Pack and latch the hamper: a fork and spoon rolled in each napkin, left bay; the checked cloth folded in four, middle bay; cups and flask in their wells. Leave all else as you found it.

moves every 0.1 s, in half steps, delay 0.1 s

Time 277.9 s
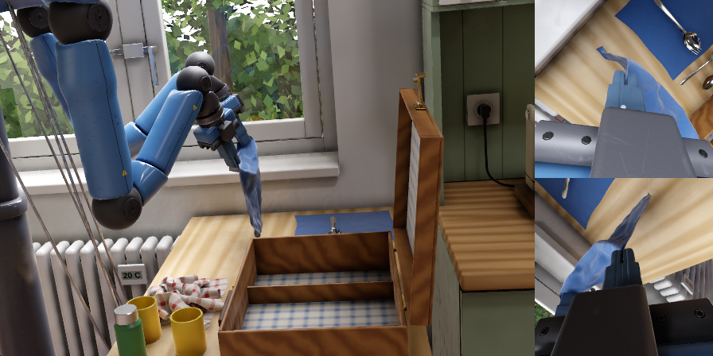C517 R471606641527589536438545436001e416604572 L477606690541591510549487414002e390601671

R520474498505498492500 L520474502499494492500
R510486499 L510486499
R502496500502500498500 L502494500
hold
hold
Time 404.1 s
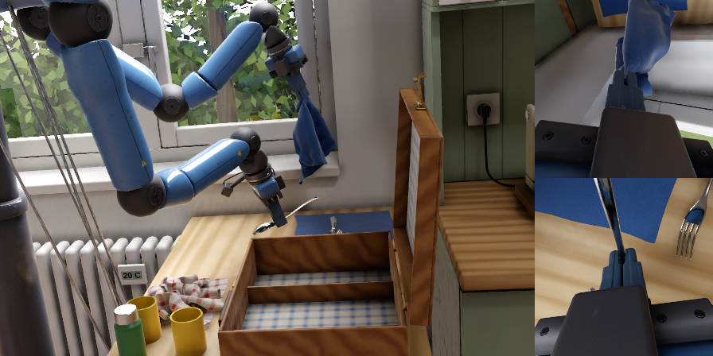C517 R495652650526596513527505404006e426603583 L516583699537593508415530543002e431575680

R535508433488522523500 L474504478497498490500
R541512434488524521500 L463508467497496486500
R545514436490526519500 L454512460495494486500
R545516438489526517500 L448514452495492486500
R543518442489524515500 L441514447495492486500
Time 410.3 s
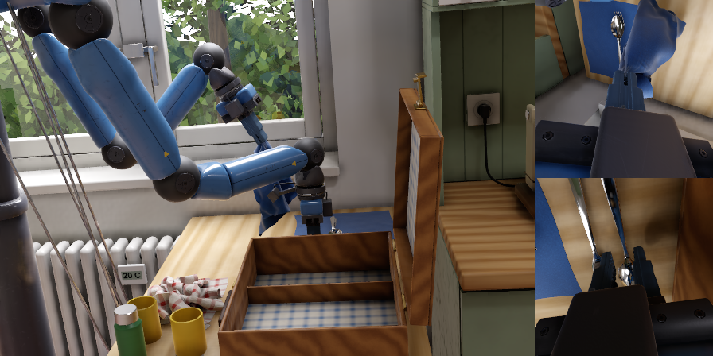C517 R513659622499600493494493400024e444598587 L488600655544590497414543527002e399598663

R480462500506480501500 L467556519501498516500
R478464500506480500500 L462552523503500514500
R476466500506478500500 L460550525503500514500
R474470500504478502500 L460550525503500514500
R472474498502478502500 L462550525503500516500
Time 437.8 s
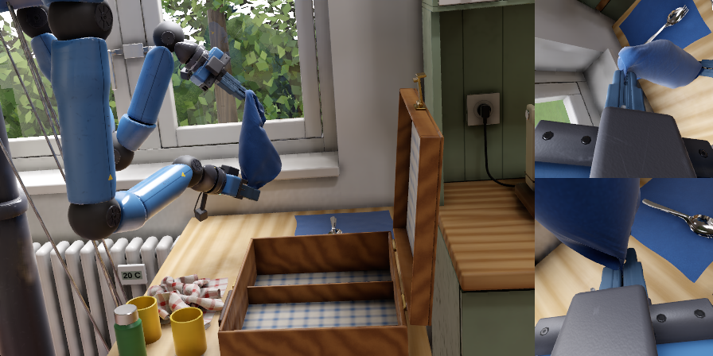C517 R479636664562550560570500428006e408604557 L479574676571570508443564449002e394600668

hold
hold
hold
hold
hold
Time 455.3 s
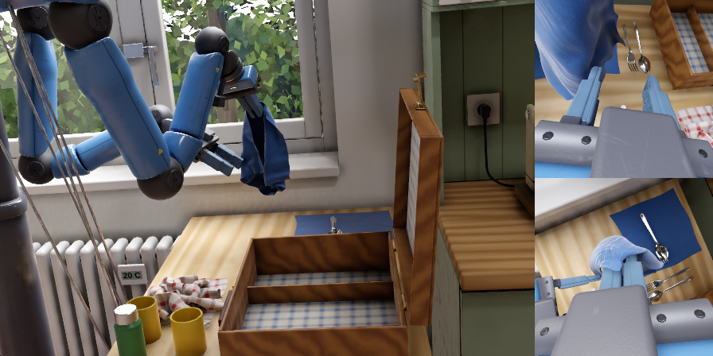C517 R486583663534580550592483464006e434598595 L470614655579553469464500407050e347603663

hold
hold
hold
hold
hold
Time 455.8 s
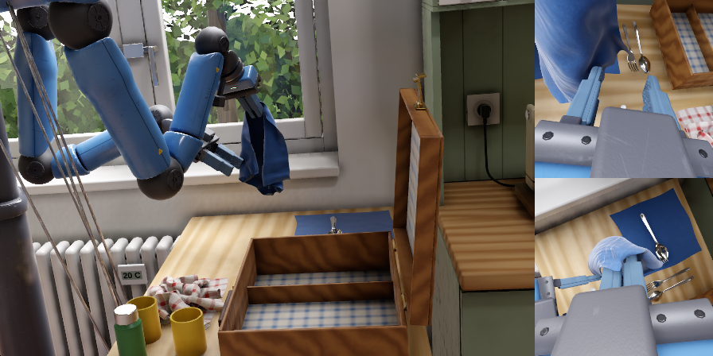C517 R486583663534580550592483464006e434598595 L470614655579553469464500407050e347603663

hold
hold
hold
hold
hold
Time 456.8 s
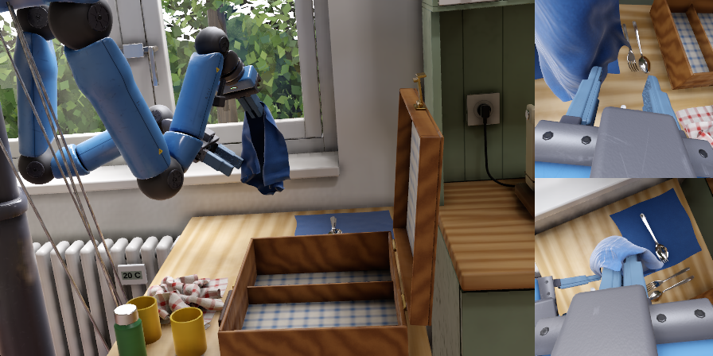C517 R486583663534580550592483464006e434598595 L470614655579553469464500407050e347603663

hold
hold
hold
hold
R500500500502506504500 L496500502
R500500500507512507500 L492500505500498500500
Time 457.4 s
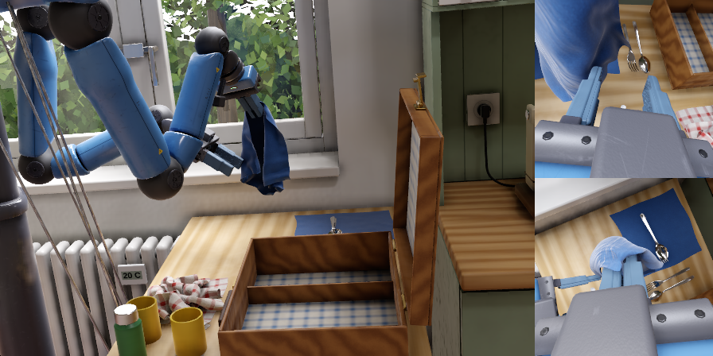C517 R486583663534580550592483463006e434598595 L470614655579553469464500407050e347603663

R500500502509518511500 L489500509500496500500
R500498502511524515500 L487500511500494500500
R500498502511526517500 L487500511500494500500
R500500502511526517500 L487502509500496500500
R500500502511528517500 L487502509500496500500
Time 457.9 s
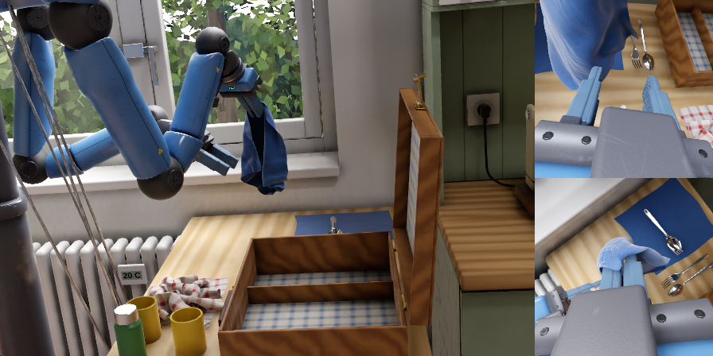C517 R486583663534579550583499445006e434598595 L467614658580553473468500405050e343602662

R500500502511528517500 L489500511500494500500
R500498500511526517500 L489502511500494500500
R500498500511526517500 L489502511500496500500
R500498502511526517500 L491502511500496500500
R500500502511526517500 L493502511500494500500
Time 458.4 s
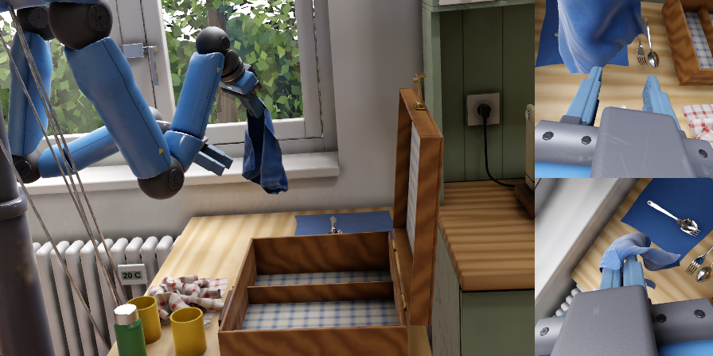C517 R486583664534579550565519426006e435598595 L464615661581553476472500404050e339601661

R500500502511526517500 L493502511500494500500
R500500502511526517500 L495502510500494500500
R498500502511526517500 L497502510500494500500
R498500500511526517500 L497504510500496500500
R500498500511526517500 L497504510500496500500
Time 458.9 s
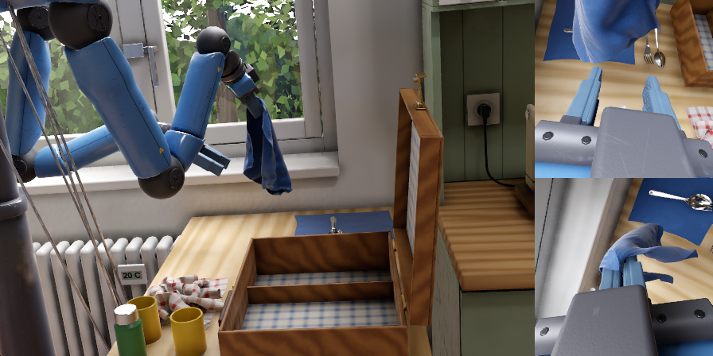C517 R486583664534580550540536416006e435598595 L462616664583553480477500403050e337600660

R500498502511528517500 L497504510500494500500
R500500502511528517500 L497504510500494500500
R500500502511526517500 L497504510500494500500
R500500502511526517500 L497506510500494500500
R500500502511526517500 L497506510500494500500
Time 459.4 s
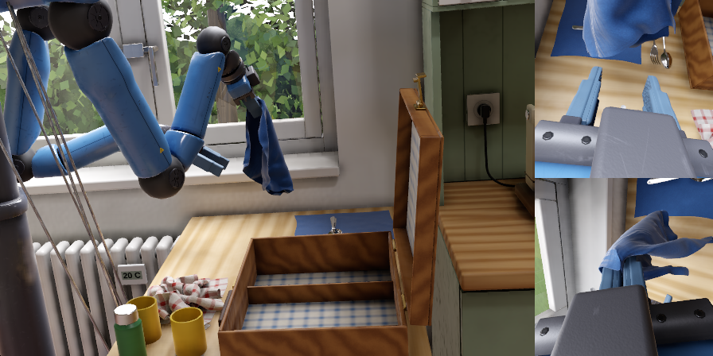C517 R486583665534580550511550414006e435598596 L461617667583553485482500402050e336599659

R500500500511526517500 L499506510500494500500
R500498500511526517500 L499506510500494500500
R500498502511526517500 L499506510500494500500
R500500502511526515500 L501506510500494500500
R500500502509520511500 L501504508
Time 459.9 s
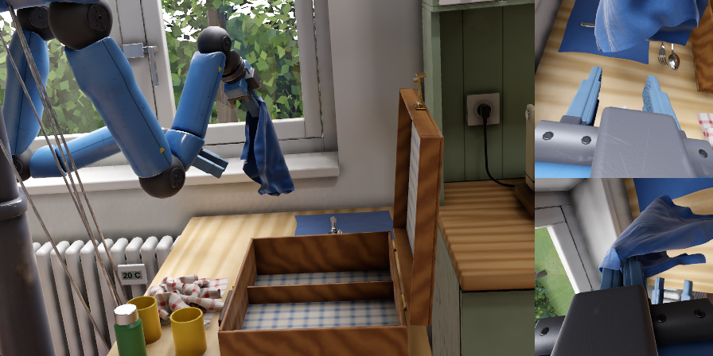C517 R487583665533579551481558421006e435598596 L461619670584553489488500401050e334599659

R500500500505512508500 L500502506502498500500
R500500500502506504500
hold
hold
hold
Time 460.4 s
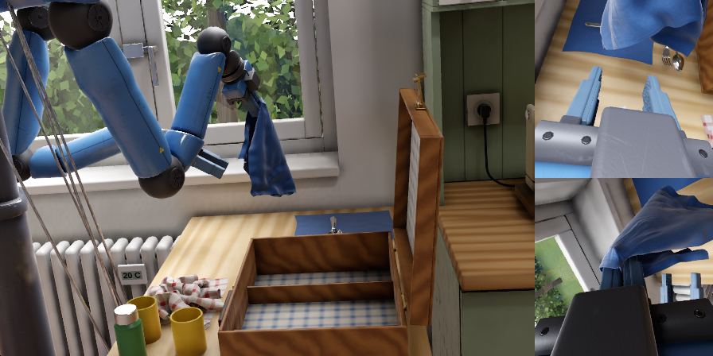C517 R487583666534579551472560425006e435598596 L461619671584553491489500401050e334599659

hold
hold
hold
hold
hold
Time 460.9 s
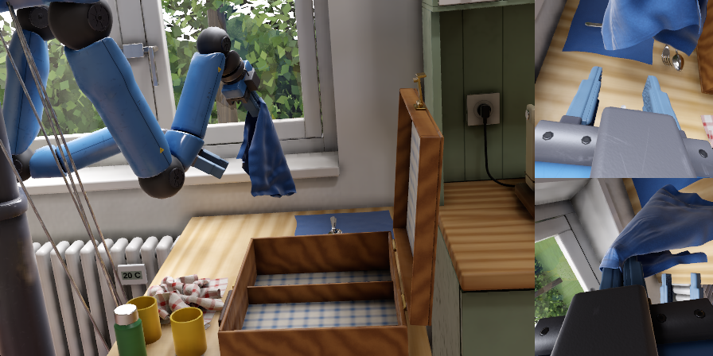C517 R487583666534579551472560425006e435598596 L461619671584553491489500401050e334599659

hold
hold
hold
hold
hold
hold
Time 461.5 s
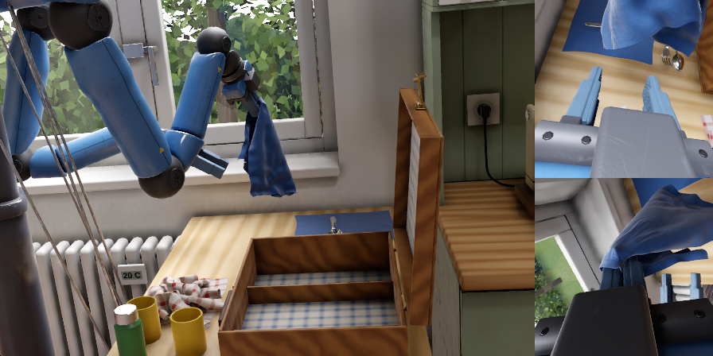C517 R487583666534579551472560425006e435598596 L461619671584553491489500401050e334599659

hold
hold
hold
L499502486498496498496
L498506470498494498500
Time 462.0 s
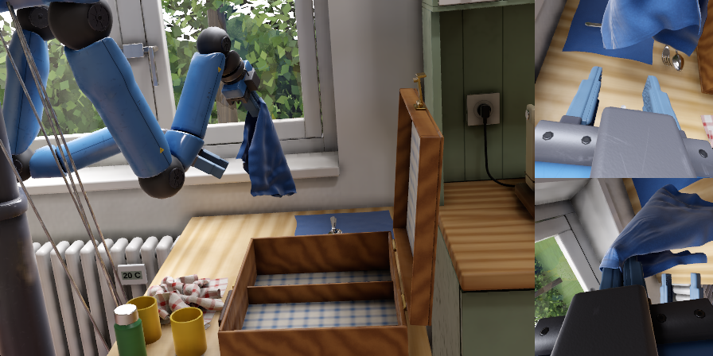C517 R487583666534579551472560425006e435598596 L461619670584553491490500401050e334599659

L496510454500490498500
L497512442500486498500
L501512438500486496500
L507512437500484496500
L517512440500484496500
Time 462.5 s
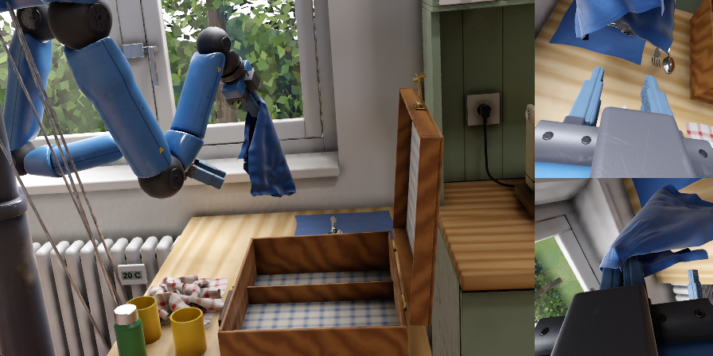C517 R486583666534579551472560425006e435598596 L461623656586551501501500400046e332598671

L528510446500484496500
L538508453500484496500
L545506458500484496500
L538506471500488496500
L527504482500494498500
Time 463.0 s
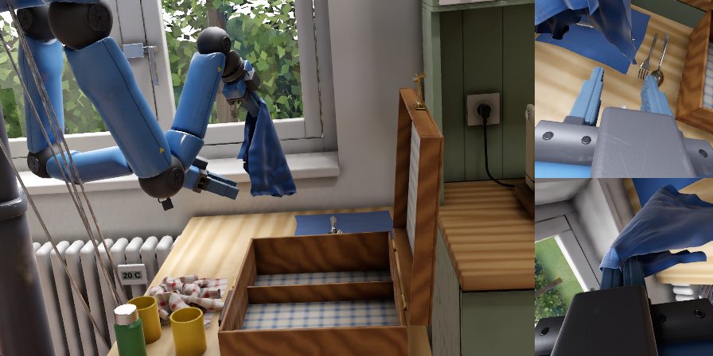C517 R487583665534579551472560425006e435598596 L470625643587547514516500401046e348602675

L513502493500498500500
hold
hold
hold
hold
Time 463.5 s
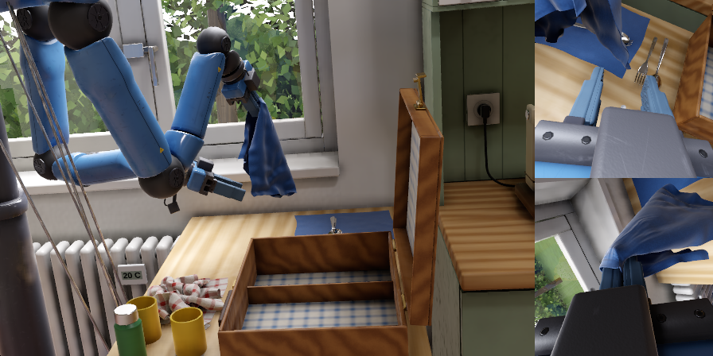C517 R487583666534579551472560425006e435598596 L473626641587547515518500402046e353603673

hold
hold
hold
hold
hold
hold
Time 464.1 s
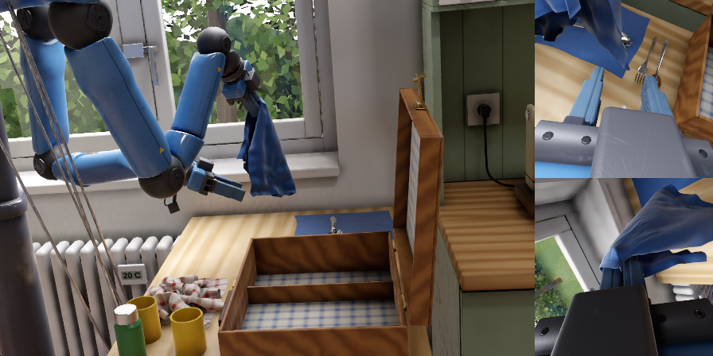C517 R487583666534579551472560425006e435598596 L473626641587547515517500402046e353603673

hold
hold
hold
L508500501
L516502503
L526506504
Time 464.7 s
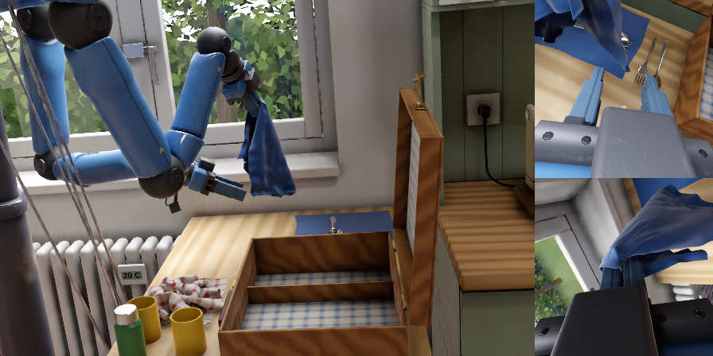C517 R487583666534579551472560425006e435598596 L474626642587547515517499402046e353603673

L533508505
L537506507
L535506507
L529504506
L516504505
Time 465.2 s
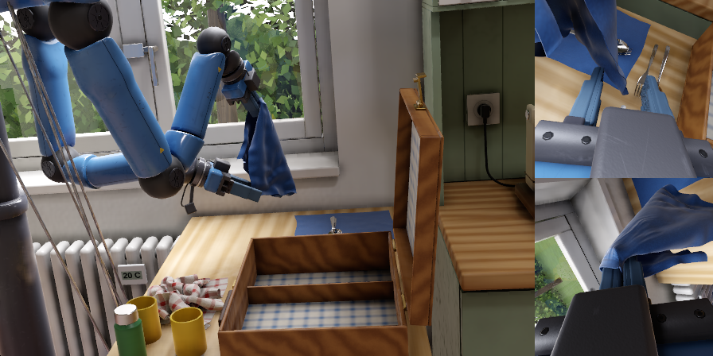C517 R487583665534579551472560425006e435598596 L483628643587547515518500402046e359604669

L508502501
hold
hold
hold
L498500500502500500460
L498500500502500500460
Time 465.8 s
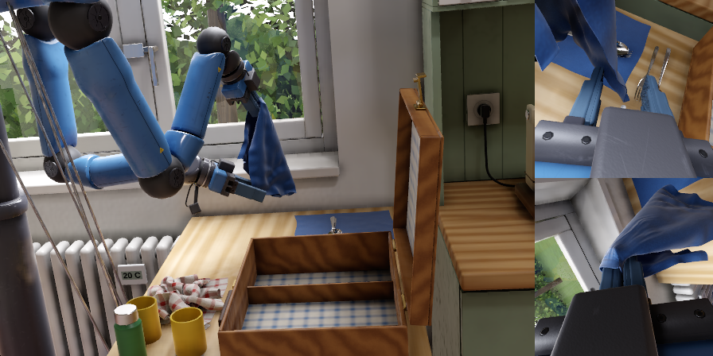C517 R487583666534579551472560425006e435598596 L485628644587547515517500402046e361604668

L500500498500500500460
hold
L500498500
L500498500500500500468
L500500500
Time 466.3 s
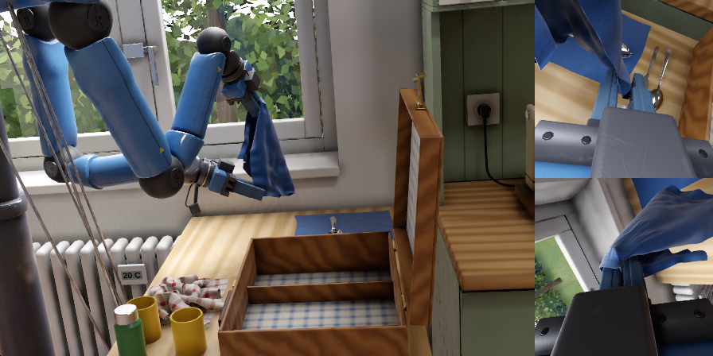C517 R487583666534579551472560425006e435598596 L484628643587547516517500402011e361604668

hold
hold
hold
hold
hold
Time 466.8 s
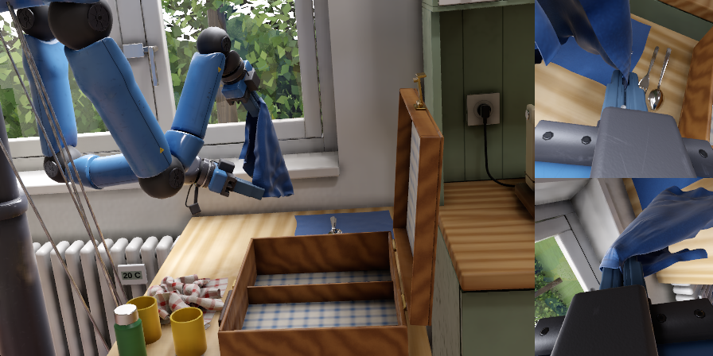C517 R487583666534579551472560425006e435598596 L485628643587547516517500402005e361604668

hold
hold
hold
hold
hold
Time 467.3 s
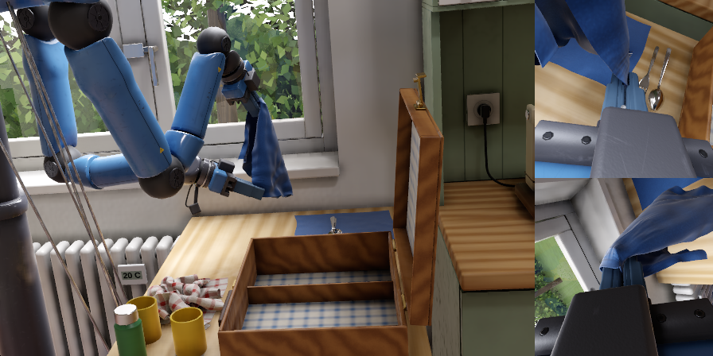C517 R487583666534579551472560425006e435598596 L485628643587547516517500402005e361604668

hold
hold
hold
hold
hold
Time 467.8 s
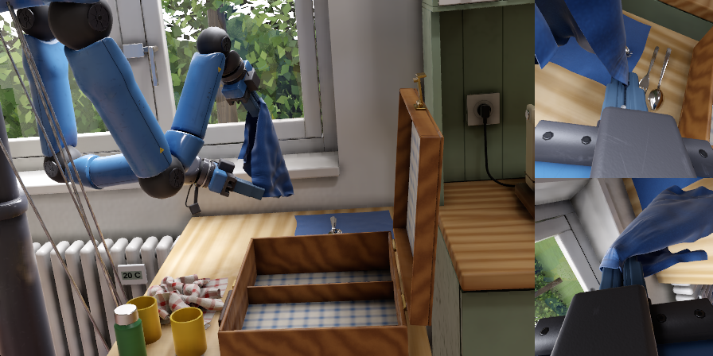C517 R487583666534579551472560425006e435598596 L485628643587547516517500402005e361604668

hold
hold
hold
hold
hold
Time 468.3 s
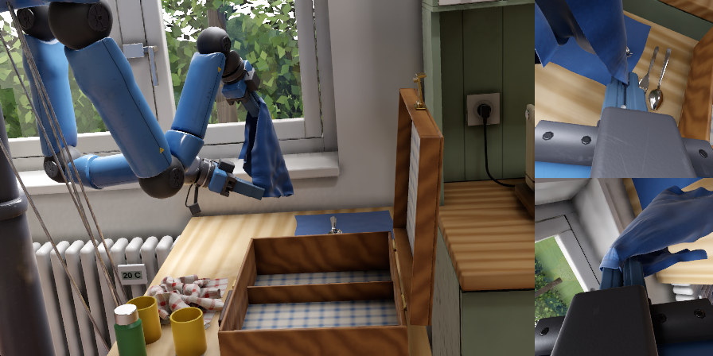C517 R487583666534579551472560425006e435598596 L485628643587547516517500402005e361604668

hold
hold
hold
hold
hold
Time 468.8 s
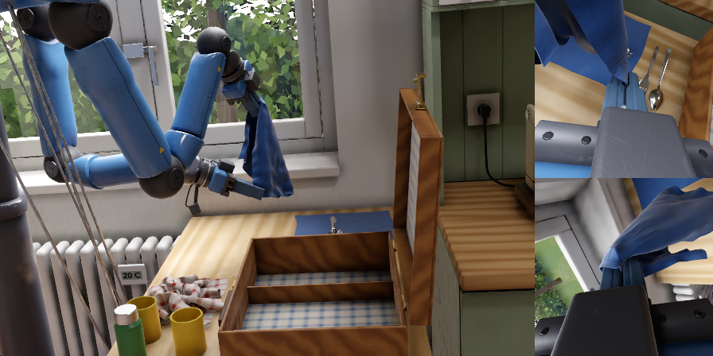C517 R487583666534579551472560425006e435598596 L485628643587547516517500402005e361604668

hold
hold
hold
hold
hold
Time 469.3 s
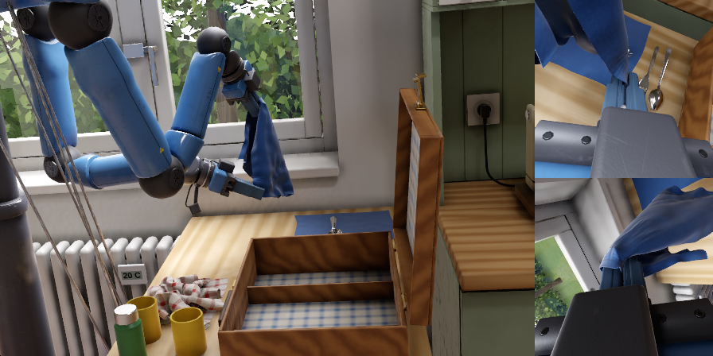C517 R487583666534579551472560425006e435598596 L485628643587547516517500402005e361604668

hold
hold
hold
hold
hold
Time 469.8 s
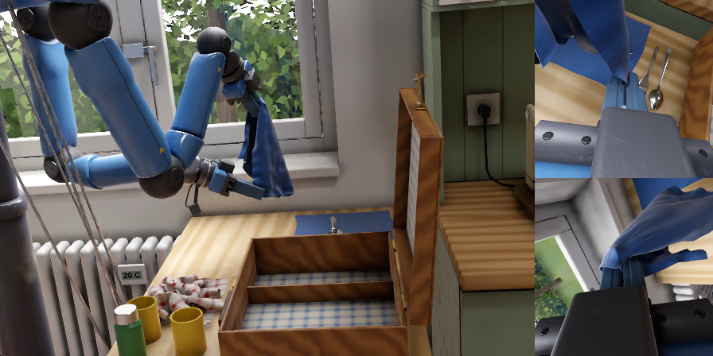C517 R487583666534579551472560425006e435598596 L485628643587547516517500402005e361604668

hold
hold
hold
hold
hold
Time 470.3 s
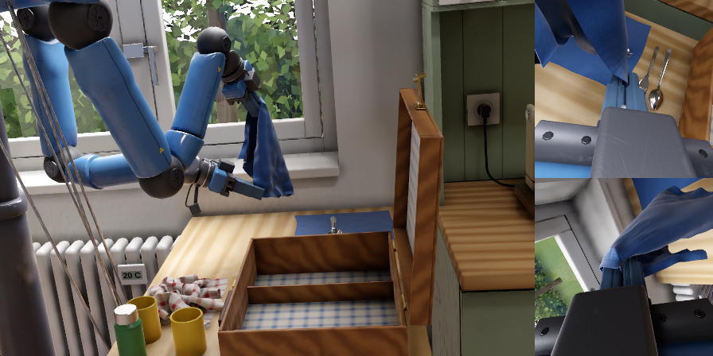C517 R487583666534579551472560425006e435598596 L485628643587547516517500402005e361604668

hold
hold
hold
hold
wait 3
R502500498502504502500 L488496505502504504500
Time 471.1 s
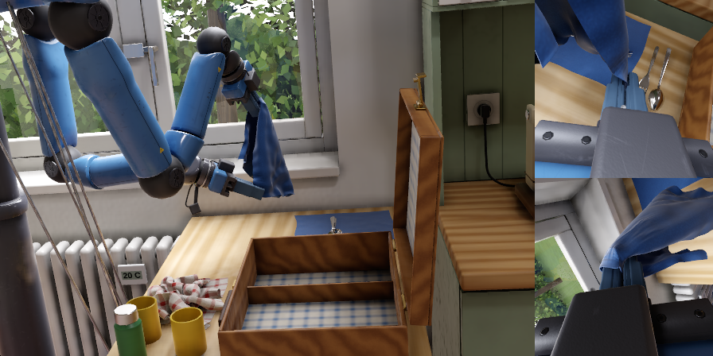C517 R487583666534579551472560425006e435598596 L485628643587547516517500402005e361604668

R506500498502510506500 L477494510507510507500
R512500499505514508500 L467490515509514509500
R514502499507516507500 L459486519511518511500
R516504497507518507500 L456484524513520513500
R516504495507518507500 L458484524515520513500
